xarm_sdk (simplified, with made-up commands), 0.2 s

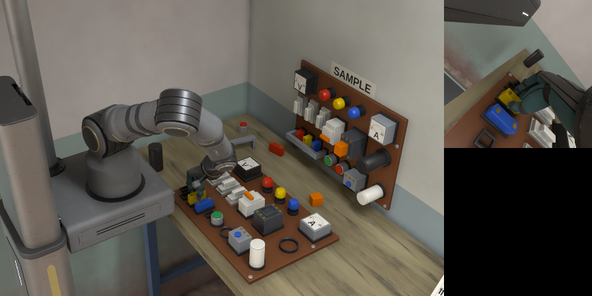R 293 -2 46, -2 2 -100, -3 100 2, 11, tips 13 28 105, 18 52 105, 3 51 105. Base. Camera -361 -1138 1081, 45 70 -56, 84 -54 0
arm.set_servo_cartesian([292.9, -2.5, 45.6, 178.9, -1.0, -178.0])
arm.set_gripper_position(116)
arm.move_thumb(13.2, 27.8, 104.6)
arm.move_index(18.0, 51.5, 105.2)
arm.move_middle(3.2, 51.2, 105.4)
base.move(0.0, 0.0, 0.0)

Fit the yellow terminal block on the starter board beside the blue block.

arm.set_servo_cartesian([292.9, -2.4, 45.7, 179.0, -1.0, -178.0])
arm.set_gripper_position(0)
arm.move_thumb(15.2, 46.8, 97.6)
arm.move_index(17.0, 39.5, 100.2)
arm.move_middle(4.2, 43.2, 102.4)
base.move(-0.2, 0.1, 0.0)
